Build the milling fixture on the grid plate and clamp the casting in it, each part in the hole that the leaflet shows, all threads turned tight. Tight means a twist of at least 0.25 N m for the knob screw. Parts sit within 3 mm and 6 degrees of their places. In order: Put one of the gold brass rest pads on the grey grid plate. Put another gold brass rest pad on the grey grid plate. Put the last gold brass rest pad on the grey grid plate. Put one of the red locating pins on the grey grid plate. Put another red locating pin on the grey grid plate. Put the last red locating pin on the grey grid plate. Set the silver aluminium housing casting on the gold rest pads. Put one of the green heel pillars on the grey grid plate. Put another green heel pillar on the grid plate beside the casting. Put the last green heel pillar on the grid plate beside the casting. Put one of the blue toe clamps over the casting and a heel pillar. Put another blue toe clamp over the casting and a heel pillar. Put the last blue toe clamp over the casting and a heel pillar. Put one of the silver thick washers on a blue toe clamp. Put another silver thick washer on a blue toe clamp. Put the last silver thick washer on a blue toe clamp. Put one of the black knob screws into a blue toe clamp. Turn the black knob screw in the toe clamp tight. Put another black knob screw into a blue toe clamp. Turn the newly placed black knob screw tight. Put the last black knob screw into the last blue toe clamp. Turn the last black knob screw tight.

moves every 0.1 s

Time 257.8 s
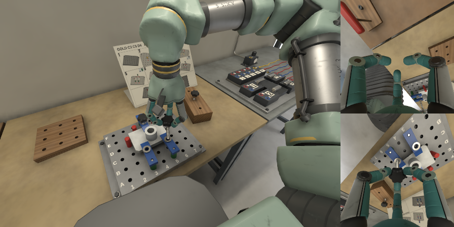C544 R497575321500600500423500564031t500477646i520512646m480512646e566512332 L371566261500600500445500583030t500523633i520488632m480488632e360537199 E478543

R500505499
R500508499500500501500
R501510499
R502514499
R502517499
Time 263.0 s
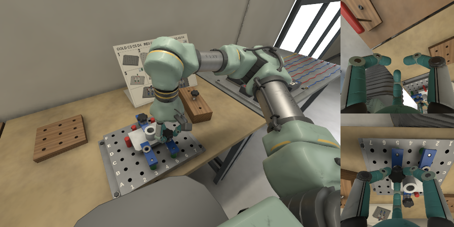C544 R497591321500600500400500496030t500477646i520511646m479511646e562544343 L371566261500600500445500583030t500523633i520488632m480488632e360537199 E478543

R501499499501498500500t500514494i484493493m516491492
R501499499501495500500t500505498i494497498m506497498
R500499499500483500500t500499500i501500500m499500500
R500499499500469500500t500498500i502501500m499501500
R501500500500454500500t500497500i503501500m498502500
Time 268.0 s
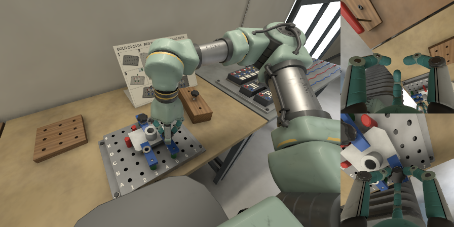C544 R497591321500600500584500445030t500477646i520511646m480513646e564530340 L371566261500600500445500583030t500523633i520488632m480488632e360537198 E478543

R501498498501562500500
R501498498500562500500
R501498498500561500500
R500498498500561500500
R500498498501562500500
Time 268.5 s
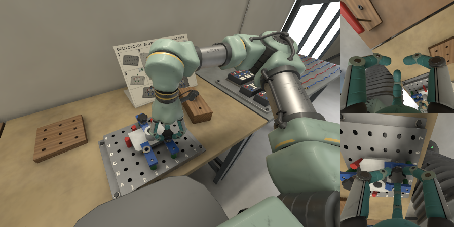C544 R497592321500600500500500400030t500477646i520510646m480512646e564535341 L371566261500600500445500583030t500523633i520488632m480488632e360537198 E478543

R500498498501562500500i472488484
R500498498500562500500
R500498499500561500500
R500498499500562500500
R500498499501561500500
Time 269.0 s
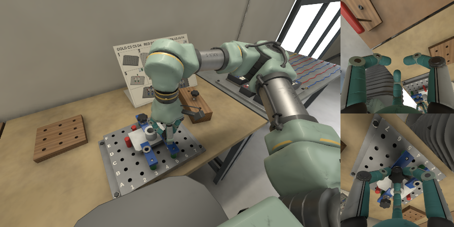C544 R497592321500600500416500446030t500477646i520511646m480512646e563541342 L371566261500600500445500583030t500523633i520488632m480488632e360537198 E478543

R500498499501555500500
R500498499501546501500
R500498499500529501500e499502500
hold
R500498499500503500500
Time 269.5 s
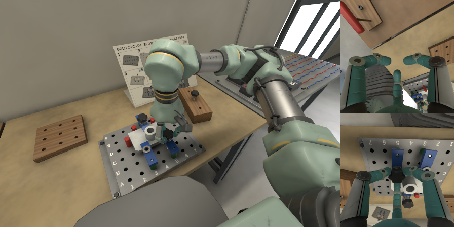C544 R497592321500600500400500496030t500477646i519511646m479512646e562544343 L371566261500600500445500583030t500523633i520488632m480488632e360537199 E478543

hold
hold
R501498499500499500500t500516493i479491489m520487489
R501498499500495500500t500506498i493497497m507495497
R500498500500483500500t500499500i501500500m499500500
R500498500500468500500t500498500i502501500m499501500
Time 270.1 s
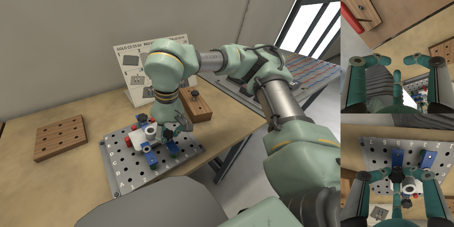C544 R497591321500600500400500492031t500476646i519511646m478511646e562543343 L371566261500600500445500583030t500523633i520488632m480488632e360537199 E478543

R501499500500454500500t500497500i503501500m498502500
R501499500500445500500t500497500i503502500m497503500
R502499499499440500500t500494500i507504500m495504500
R501499499499438500500t500494500i507504500
R502499499499438500500t500497500i504502500
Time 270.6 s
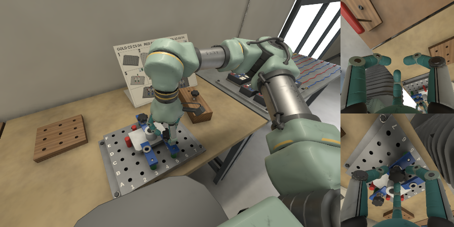C544 R497591321500600500443500417046t500468646i527515646m473515646e563538342 L371566261500600500445500583030t500523633i520488632m480488632e360537199 E478543

R501499499500438500500
R502499499500438500500
R501499499500438500500
R502499500500438500500
R501499500500438500500
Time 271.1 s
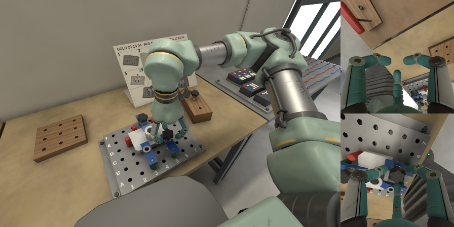C544 R497591321500600500529500404049t500467646i528516646m472516646e564533341 L371566261500600500445500583030t500523633i520488632m480488632e360537199 E478543

R501499500499438500500
R501499499499438500500
R501499499499439500500
R502499499500439500500
R502499499500438501500
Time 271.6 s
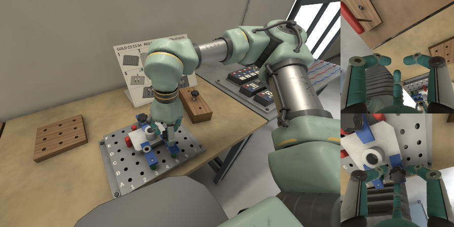C544 R497591321501600500598499482049t500467646i528516646m472516646e564529339 L371566261500600500445500583030t500523633i520488632m480488632e360537199 E478543

R502498499500438501500
R501498500499438500500
R501499500500438500500
R501499500500438500500
R501499499500438500500t500502500i498499500m502499500
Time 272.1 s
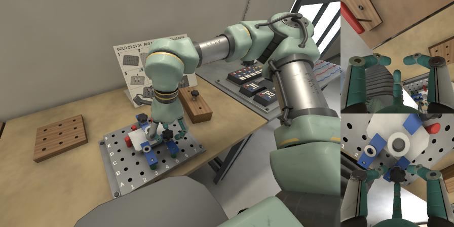C544 R497591321500600500569500573049t500467646i528516646m472516646e564525338 L371566261500600500445500583030t500523633i520488632m480488632e360537199 E478543

R501499499499438500500t500504499i495497499m505497499
R501499499499438500500t500502500i498499500m502499500
R501499500500439500500t500505499i494497499m506497499
R502499500500440500500t500499501i501501501m499501501
R502499499500445500500
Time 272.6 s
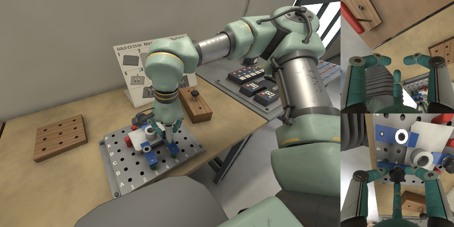C544 R497591321500600500477500597039t500472646i524514646m476514646e564523337 L371566261500600500445500583030t500523633i520488632m480488632e360537199 E478543

R501499499500453500500t500502501i499499501m499501501
R501499499500471500500t500505500i496498500
R501499500500489500500t500506500
Rt500506500i496498500
R501499500500505500500t500503499i497498499m505497499
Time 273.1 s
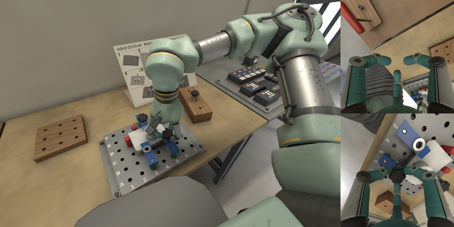C544 R497591321500600500439500579036t500475647i522513646m475515647e564521337 L371566261500600500445500583030t500523633i520488632m480488632e360537199 E478543

R501499499500517500500t500512495i486492493m516491493
R501499500500532500500t500519490i477486486m525485486
R501499500500546501500i478488488m521487489e500502501
R501498500501555501500t500514493i481490490m517490491
R501498499501560500500t500516493i480489490m518489491
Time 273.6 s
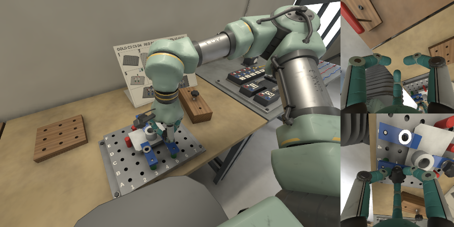C544 R497592321500600500478500598030t500477646i520511645m479512645e564522337 L371566261500600500445500583030t500523633i520488632m480488632e360537199 E478543

R501498499500562500500t500515493i481490490m517489491
R501498499500562500500i480489490m518489491
R502498499501562500500
R502498499501561500500
R502498499501562500500
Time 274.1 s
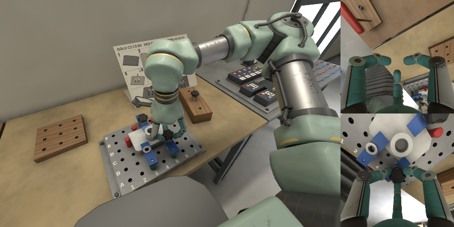C544 R497592321500600500576499565031t500477646i521511646m480513645e564526338 L371566261500600500445500583030t500523633i520488632m480488632e360537198 E478543

R502498499500562501500
R501498499500562500500t500517492i477488487m519487489
R501498499500561500500t500516492i478490488m518488490
R501498498501562500500t500516493
R501498498501562500500t500518491i476488486m520486488
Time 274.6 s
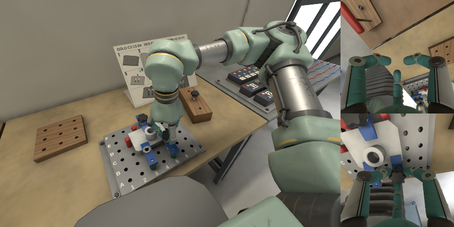C544 R497592321500600500596500472030t500478646i520511646m480513645e564530340 L371566261500600500445500583030t500523633i520488632m480488632e360537198 E478543

R501498498501562500500t500520490i473486484m523484486
R501498498500561500500t500521489i472485482m524484485
R501498498500561500500e499507502
R501498498500562500500
R501498498501562500500i472486483
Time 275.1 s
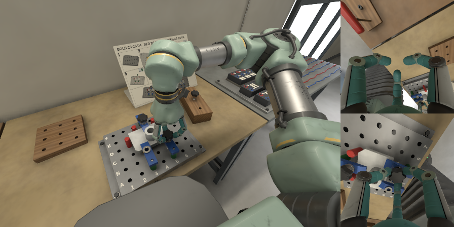C544 R497592321500600500529499404030t500477646i520511646m480512645e564534341 L371566261500600500445500583030t500523633i520488632m480488632e360537198 E478543

R500498498501562500500
R500498498501561500500
R500498498500561501500
R500498499500562501500
R500498499500562500500
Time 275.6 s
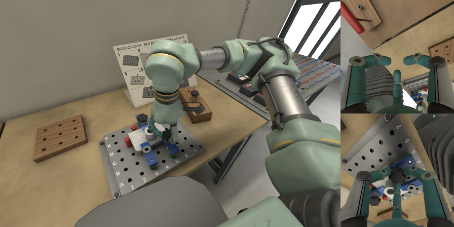C544 R497592321500600500436500423030t500477646i520511645m479511645e563539342 L371566261500600500445500583030t500523633i520488632m480488632e360537198 E478543

R500498499500561500500
R500498499501555500500t500516493i479490489m518488491
R500498499501546500500t500517492i478489488m519488490
R500498499500529500500t500516493i479490489m518489491
Rt501518492i478489487m520488489
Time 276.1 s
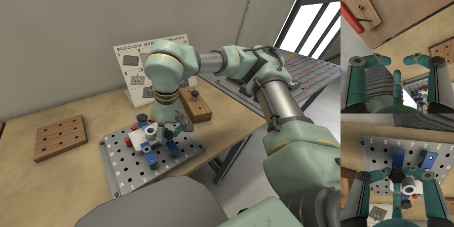C544 R497592321500600500400500493030t500477646i520511646m479511646e562544343 L371566261500600500445500583030t500523633i520488632m480488632e360537199 E478543

Rt501520490i476487485m522487487
Rt501522489i473486483m525485485
hold
Rt500517493i479489489m519489490
Rt500506498i493496497m507496497
R500498499500496500500t500499500i501500500m499500500
R501498499500483500500t500498500i502501500m498501500
R501499499500468500500t500497500i503502500m498502500
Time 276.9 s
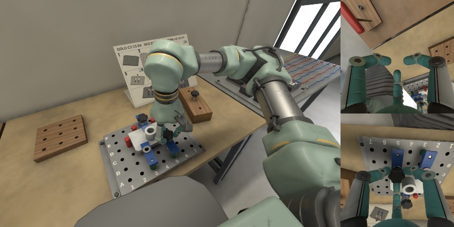C544 R497592321500600500401500488034t500474647i521511646m477511646e562544343 L371566261500600500445500583030t500523633i520488632m480488632e360537199 E478543

R501499500500454500500t500497500i503502500m497503500
R501499500500445500500t500494499i506504500m495504500
R501499500500440501500t500494500m496503501
R502499499500438500500t500496500i504503501
R502499499500438500500
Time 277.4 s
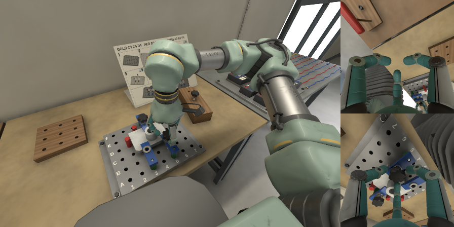C544 R497592321500600500436500423047t500468646i527515646m472515646e563539342 L371566261500600500445500583030t500523633i520488632m480488632e360537199 E478543

R502499499500438500500t500501500
R501499499499438500500
R501499499499438500500
R501499500500439500500
R501498500500439500500
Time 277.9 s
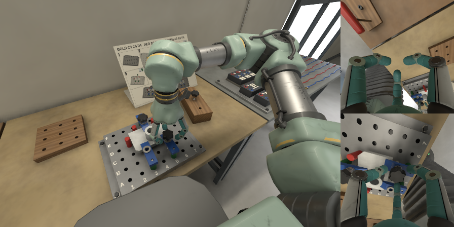C544 R497592321500600500539500408049t500468646i528516647m472516647e564534341 L371566261500600500445500583030t500523633i520488632m480488632e360537199 E478543

R501499499500438500500
R502499499500438500500
R502499499500438500500
R502499500500438500500
R501499499499438500500
